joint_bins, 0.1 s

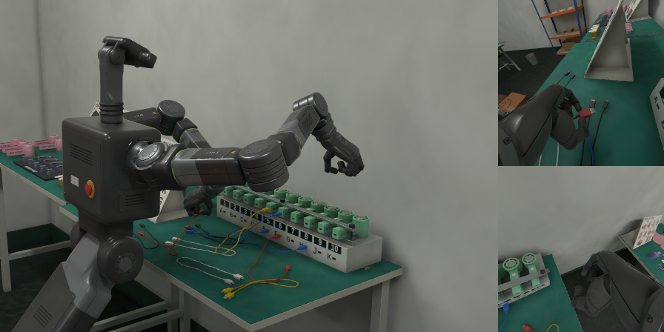R joints 129 76 -107 105 -105 86 -98, 473 -430 323, 14 25 -96, 65 -75 -10, 11, tips 17 29 107, 17 66 108, 6 43 74, -10 40 65, -21 39 60. L joints 98 10 -121 99 -85 103 40, 392 141 71, 32 24 -92, 57 -82 -2, 4, tips 18 -33 106, 19 -60 108, 6 -45 65, -10 -42 58, -21 -41 52. Torso joints 296. Base. Camera -779 -1593 776, 60 76 -25, 78 -62 1

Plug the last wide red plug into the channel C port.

128 128 128 128 128 128 128 29 128 128 128 128 128 128 128 128 128 128 128 128 128 128 128 128 123 126 120 114 124 106 0 128 127 127 128 129 128 128 128 127 128 128 128 128 128 128 128 128 128 128
